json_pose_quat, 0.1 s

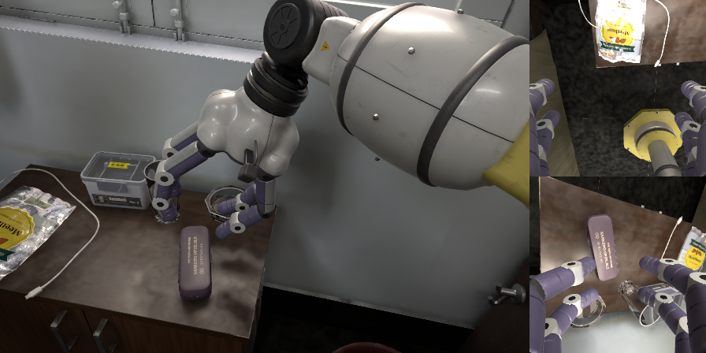R 882 -223 121, -2 43 -90, -7 90 43, 70, tips 29 -48 234, 29 48 235, -29 48 235, -29 -48 235. L 769 194 278, 0 0 -100, -21 -98 0, 202, tips 29 117 235, 29 -117 235, -29 -117 235, -29 117 235. Camera 409 -320 575, 78 -1 -62, 4 -100 7
{"right": {"position": [0.882, -0.223, 0.121], "rotation": [0.000, 0.036, -0.975, -0.219], "gripper": 0.070, "thumb": [0.029, -0.048, 0.234], "index": [0.029, 0.048, 0.235], "middle": [-0.029, 0.048, 0.235], "ring": [-0.029, -0.048, 0.235]}, "left": {"position": [0.769, 0.194, 0.278], "rotation": [0.001, -0.995, 0.103, 0.001], "gripper": 0.202, "thumb": [0.029, 0.117, 0.235], "index": [0.029, -0.117, 0.235], "middle": [-0.029, -0.117, 0.235], "ring": [-0.029, 0.117, 0.235]}}

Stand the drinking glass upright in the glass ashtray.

{"right": {"position": [0.914, -0.189, 0.156], "rotation": [-0.027, 0.002, -0.990, -0.135], "ring": [-0.029, -0.047, 0.234]}, "left": {"position": [0.769, 0.193, 0.278], "rotation": [0.000, -0.995, 0.104, 0.000]}}
